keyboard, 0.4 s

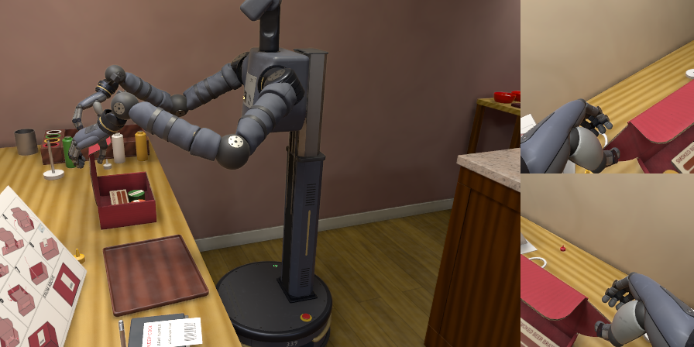R -597 447 1510, 8 95 -31, -88 -8 -47, 32, tips 15 24 125, 21 70 125, 4 70 125, -12 70 122, -27 72 109. L -484 448 1201, -13 95 29, 98 7 20, 32, tips 15 -23 125, 21 -70 125, 4 -70 125, -12 -70 122, -27 -73 109. Base. Camera 1480, 1 37 93, 100 -2 0

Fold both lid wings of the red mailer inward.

R> a1 f36 L> a3 f36 e1 x1
